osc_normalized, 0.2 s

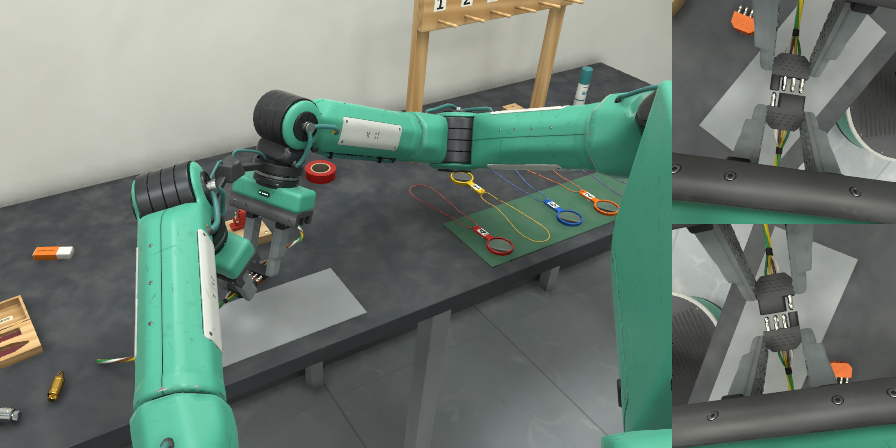R 599 -107 100, 9 38 -92, 97 -23 0, 32. L 613 -50 101, -10 -39 -92, -97 25 0, 32. Camera 297 539 682, 23 -78 -59, -96 -29 1

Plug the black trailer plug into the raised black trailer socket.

[0.007, 0.027, -0.002, 0.000, 0.000, 0.000, 0.60, -0.005, -0.009, -0.001, -0.012, -0.002, 0.000, 0.99]
